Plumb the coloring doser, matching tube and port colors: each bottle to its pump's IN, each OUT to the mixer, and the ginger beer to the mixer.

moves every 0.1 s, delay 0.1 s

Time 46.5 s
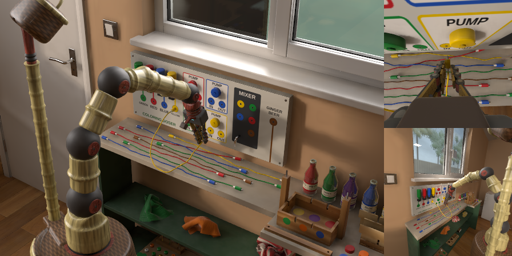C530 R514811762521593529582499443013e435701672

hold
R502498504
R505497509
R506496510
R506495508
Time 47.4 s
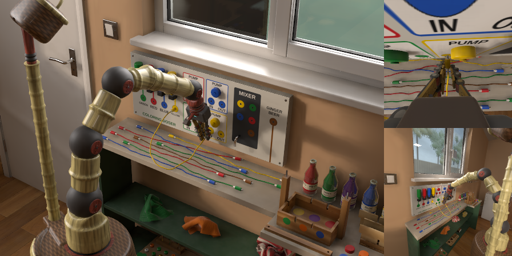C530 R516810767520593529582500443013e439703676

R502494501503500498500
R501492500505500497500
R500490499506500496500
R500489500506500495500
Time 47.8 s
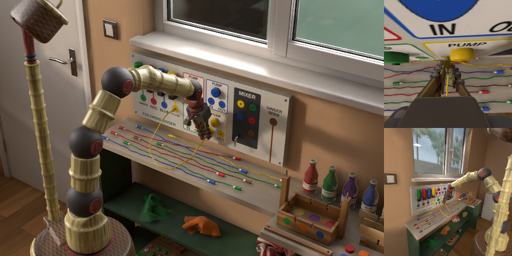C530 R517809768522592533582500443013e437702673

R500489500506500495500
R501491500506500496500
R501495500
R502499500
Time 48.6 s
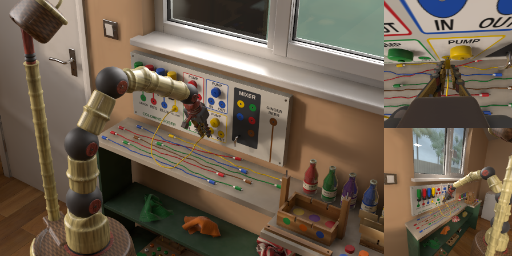C530 R517807768527588539582500443013e434700670

R501498500501500499493
R501498500501500500493
hold
hold
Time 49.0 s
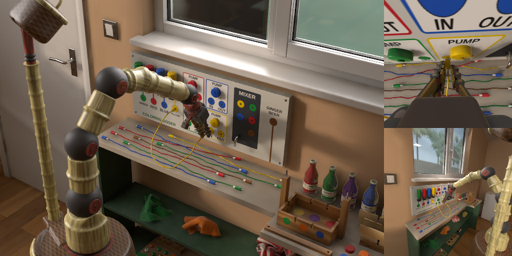C530 R517807768527587540582501443013e434700670

R501498500500500499500
hold
hold
R501497500499499501500
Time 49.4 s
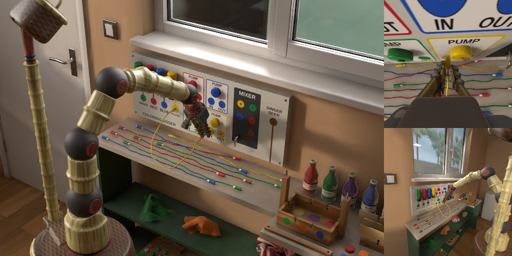C530 R517807768527587540582500443012e434700670

R502496500496498504500
R502496501495498504500
R503498502497499500500
R503499504499500497500
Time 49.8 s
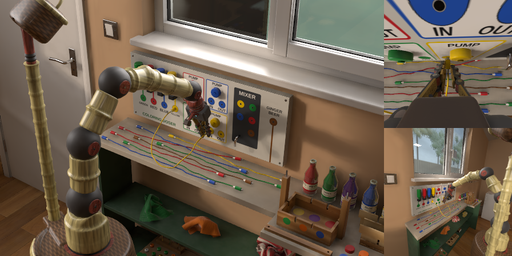C530 R517806768522591535584501445012e437701673

R504499507
R506499508500500498500
R507499509500500497500
R508499511500500495500
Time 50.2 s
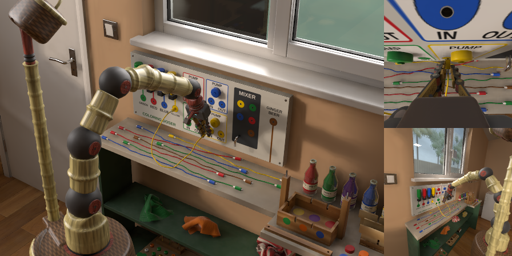C530 R517806768524591533584497445012e437702675

R509500513500500494500
R508500512500500494500
R507499510501500494500
R506499508502499495500
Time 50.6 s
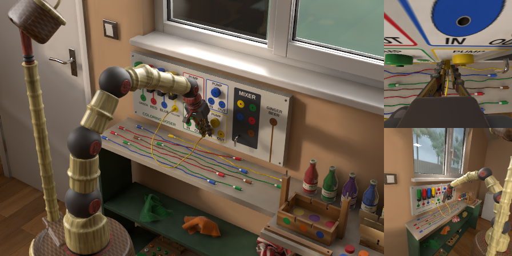C530 R518806769530591529583490445012e437702676

R503499504502499496500
R501499501
R500499499
hold
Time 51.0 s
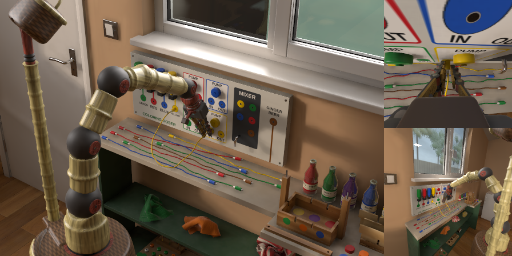C530 R518807769533590530583488445012e435702675

hold
R500498499501500499510
R500498499501500499508
hold
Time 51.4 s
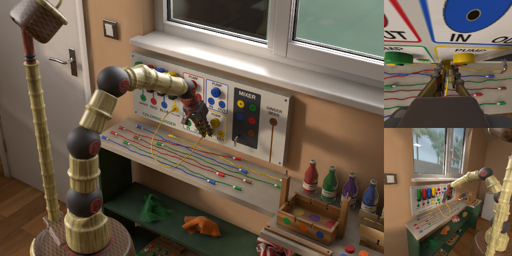C530 R518807769533589530583488445012e435701674

hold
hold
R499499499500500500500
R496495495
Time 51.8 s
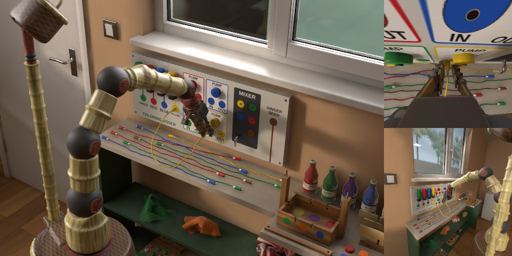C530 R518807769534589531583488445020e435701674

R492488489
R489482480500504501500
R489480470499509503500
R492484466498514504500
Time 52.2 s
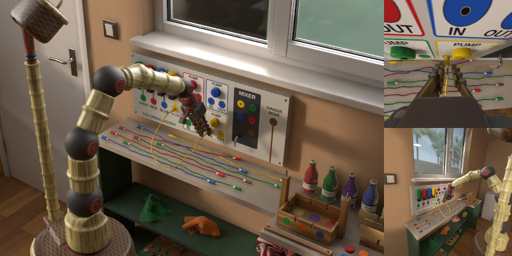C530 R515802764534590529581488442020e429698667

R498491468497517504500
R502497471497518505500
R504500472497518505500
R505501472498518505500
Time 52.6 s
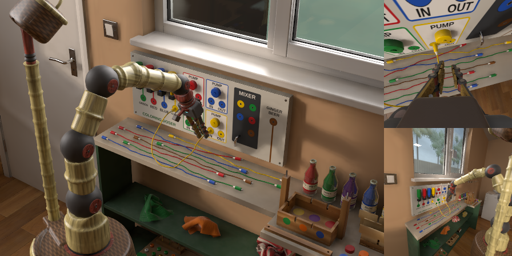C530 R514799751534592518565491425020e427696664

R505502473498518505500
R506502473499518506500
R508503474499518506500
R509504475500518505500
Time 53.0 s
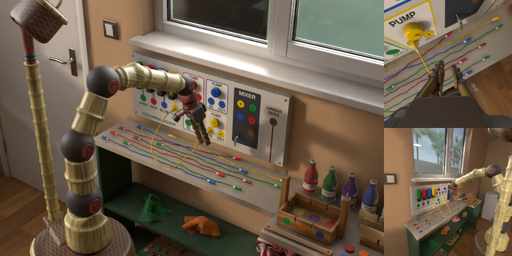C530 R517800739529595508543494410020e429696663

R509505475500518505500
R508505475500518505500
R509505475501518505500
R509506475501517505500
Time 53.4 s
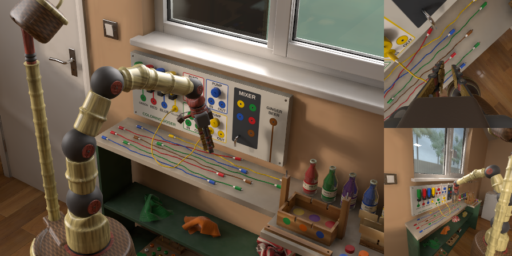C530 R520803729523597501518496402020e433697663

R509506476501517505500
R509506476501518505500
R509506477501518505500
R507508479501517505500
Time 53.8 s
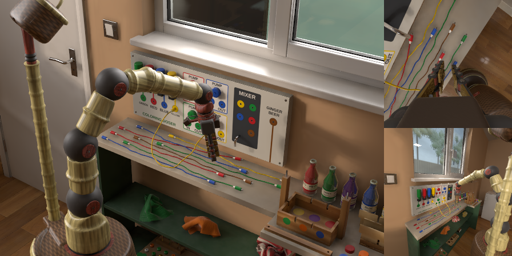C530 R524806719515599497491499400020e437698662

R506510482501517505500
R505513484501518505500
R504516488502518505500
R503518492503517504500
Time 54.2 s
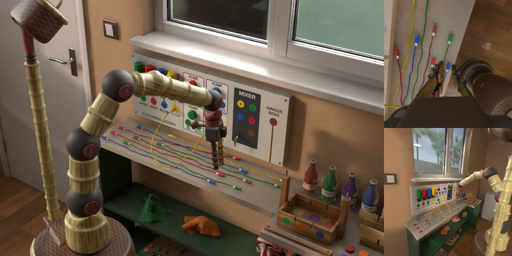C530 R527812712506600496465499406020e443700663

R501518495503516503500
R500516496502513503500
R499512498502509502500
R500506499501506501500
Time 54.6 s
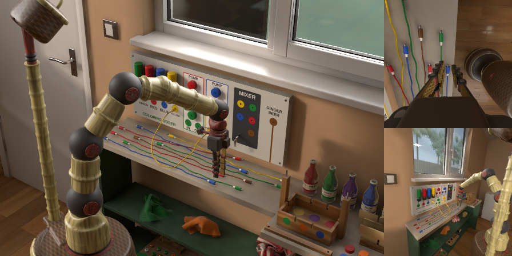C530 R528820710501600499446500416020e447703664

hold
hold
hold
R493502504
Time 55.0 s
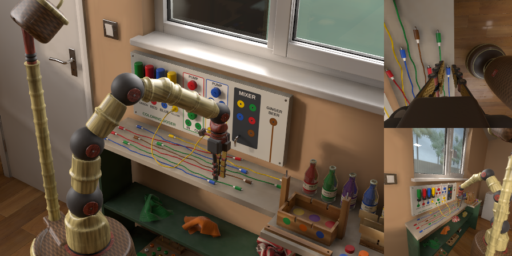C530 R528821711500600500443500418020e447703664

R487506508501500500500
R482509512
R480510512500501500500
R485511509
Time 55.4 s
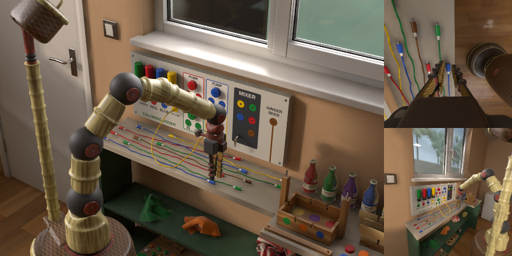C530 R522824715500600500443500418020e445703665

R492511504
R496509498501500500500
R496507495
R497505496
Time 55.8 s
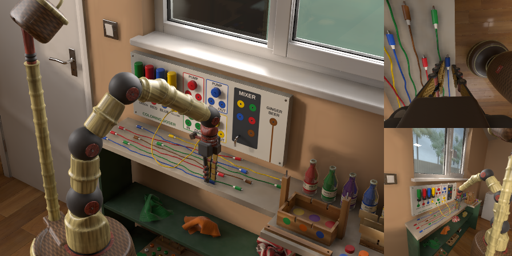C530 R519829716500600500442500418020e445703666

R499505498
R500503499
hold
R500501498500500500491
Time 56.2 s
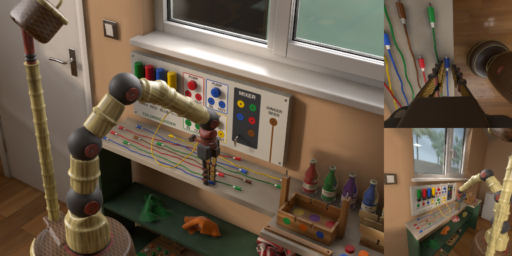C530 R518831716500600500442500418020e446704666

hold
hold
hold
hold
R500501499
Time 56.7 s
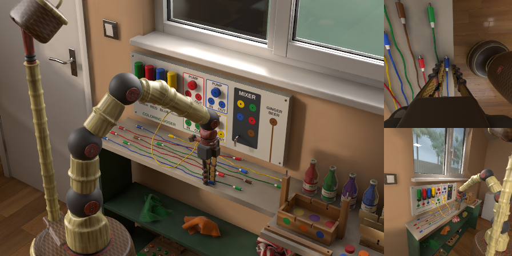C530 R518831715500600500442500418015e446704666

hold
hold
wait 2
R501490498
R504480494
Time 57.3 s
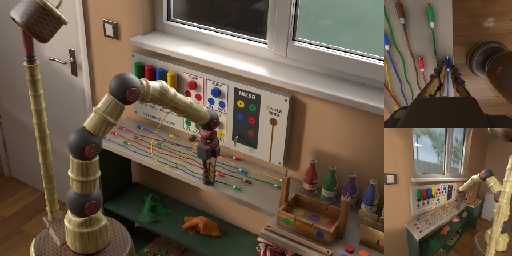C530 R518831715500600500442500418013e445704666

R512474482
R521475469
R530477463
R534477464500499499500
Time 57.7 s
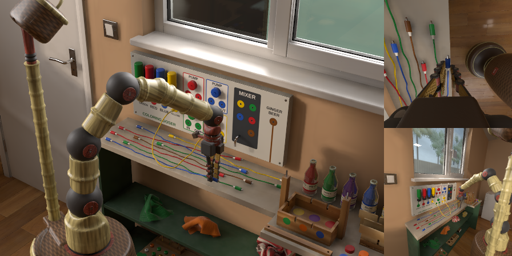C530 R525821707500600501442501418013e445701661

R538476470499498499500
R542473477498497499500
R545473484498495498500
R546473490499495498500
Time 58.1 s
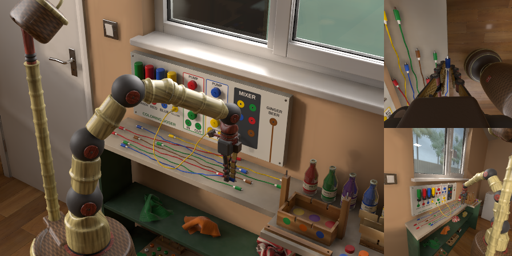C530 R542811695501600500445501416013e452703658

R546472492499495498500
R546471492498495497500
R543468493498495496500
R540464493498495494500
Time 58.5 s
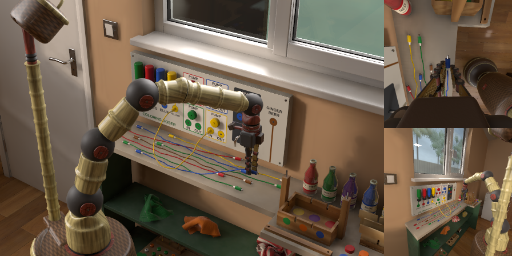C530 R563799692504600498452500412013e464708660

R535459494497494492500
R529454496496494490500
R521449498496495487500
R513446499495496485500
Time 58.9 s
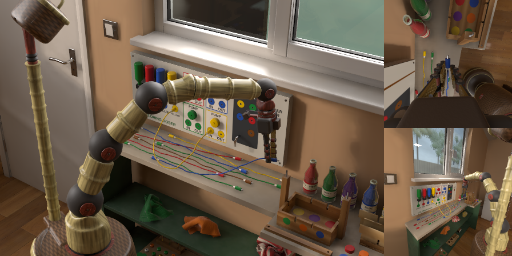C530 R578782689516599495460502409013e466708660

R505443500495496484500
R500444501495496484500
R498444501495497483500
R497443502495497483500
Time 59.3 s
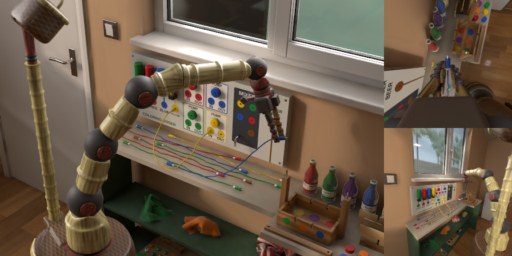C530 R580758690538592490466504406013e454701659

R496443501495497483500
R497443501495497483500
R497444501495497483500
R496444501495496483500
